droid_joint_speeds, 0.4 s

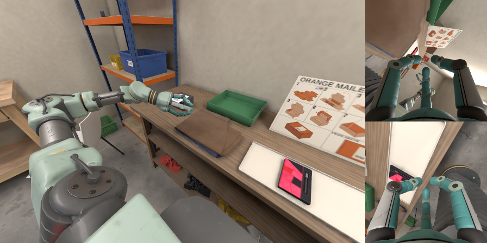R joints 132 56 -105 132 -107 101 48, 395 -242 166, 30 2 -95, -95 11 -30, 20, tips 0 -18 146, 16 9 147, -16 9 147. L joints 61 93 -61 111 -40 43 -17, 468 353 160, 59 -74 -32, 77 42 48, 24, tips 0 20 147, 17 -10 147, -17 -10 146. Torso joints 253. Base. Head 41 37. Camera 89 58 452, 60 53 -61, 66 -75 0

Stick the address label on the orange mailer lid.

[0.00, 0.00, 0.00, 0.00, 0.00, 0.00, 0.00, 0.86, 0.000, 0.000, 0.000, 0.000, 0.000, 0.000, 0.000, 0.000, 0.000, -0.07, 0.02, -0.08, -0.65, 0.22, 0.43, -0.56, 0.83, 0.000, 0.000, 0.000, 0.000, 0.000, 0.000, 0.000, 0.000, 0.000, 0.000, 0.000, 0.000, 0.000, 0.00, 0.00]
